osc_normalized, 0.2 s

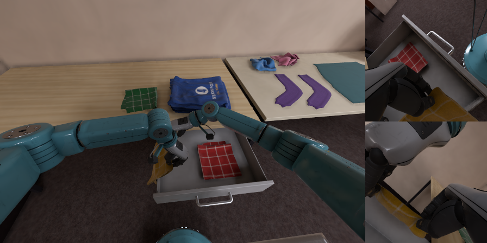R 513 15 814, 0 39 -92, 0 92 39, 0, tips 16 40 123, 17 56 125, 5 55 125. L 398 15 814, 0 40 -92, 0 92 40, 0, tips 16 -44 122, 21 -58 125, 4 -58 124. Base. Head -6 49. Camera 158 -8 1329, 66 -7 -75, -10 -99 0

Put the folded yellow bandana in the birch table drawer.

[0.001, -0.131, -0.051, 0.025, -0.003, 0.001, 1.00, 0.000, 0.000, 0.000, 0.000, 0.000, 0.000, 0.000, 0.000, 0.000, 0.001, -0.134, -0.046, 0.013, 0.002, 0.001, 1.00, 0.000, 0.000, 0.000, 0.000, 0.000, 0.000, 0.000, 0.000, 0.000, 0.000, 0.000, 0.000, 0.000, 0.000]
